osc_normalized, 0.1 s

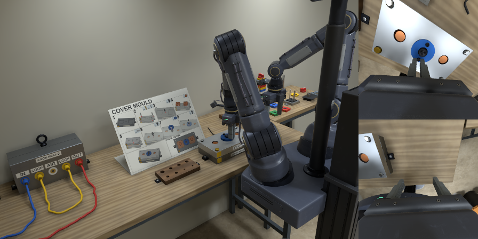R 319 -158 134, 0 0 -100, 1 -100 0, 77. L 350 80 86, 0 0 -100, 40 -91 0, 9. Base. Camera -566 901 732, 78 -47 -41, -54 -84 -7

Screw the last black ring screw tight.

[0.000, 0.000, 0.000, 0.000, 0.000, 0.000, -0.40, 0.002, 0.009, 0.000, -0.001, 0.000, -0.325, 1.00, 0.000, 0.000, 0.000]
